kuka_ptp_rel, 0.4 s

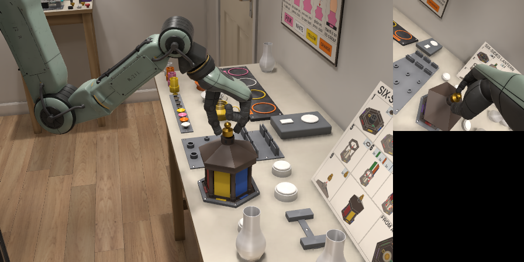R joints 36 6 122 10 -95 -16, 496 -233 1028, -5 -1 -100, 96 -27 -5, 15, tips 18 33 148, 22 81 150, 8 54 84, -14 49 74. Torso joints 767. Base. Camera 20 -1108 1556, 36 80 -47, 90 -43 -3

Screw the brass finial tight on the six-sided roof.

GRIP(0.7)
SET_thumb({thumb_x -12.6, thumb_y 10.7, thumb_z -0.3})
SET_index({index_x 13.0, index_y -10.6, index_z -0.4})
